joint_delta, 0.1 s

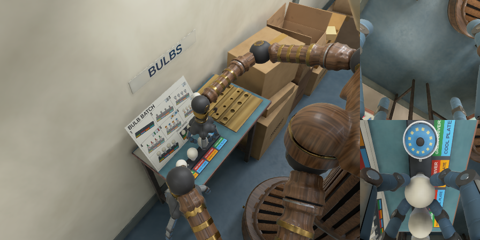R joints 6 72 -94 94 71 -87 -47, 556 173 91, 1 1 -100, -72 69 0, 54, tips 0 -37 178, 36 1 178, -1 37 178, -37 -1 179. L joints -66 -66 102 139 82 -116 111, 319 538 260, 0 0 -100, 0 -100 0, 195, tips 0 110 179, 110 0 179, 0 -110 179, -110 0 179. Torso joints 357. Base. Camera 52 723 1219, 48 -40 -78, -74 -66 -11

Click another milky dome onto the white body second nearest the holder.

R500501502503501497502521t500490501i512499500m500511500r489500499 L501500500500500500500500 B500500500
